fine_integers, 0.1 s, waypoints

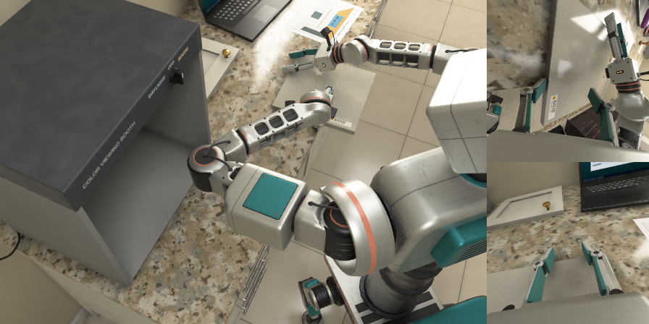R 817 66 28, 58 64 -50, 74 -67 -1, 64. L 557 61 54, 51 -46 -73, 51 -52 69, 98. Camera -261 629 1167, 53 -18 -83, -33 -94 0
81705,6556,2789,-22079,-9753,-12727,6418,55650,6110,5421,22358,9432,4124,9810

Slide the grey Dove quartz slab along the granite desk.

81895,5675,2380,-22185,-9712,-12731,6433,56228,4963,5530,22131,9174,4132,9641
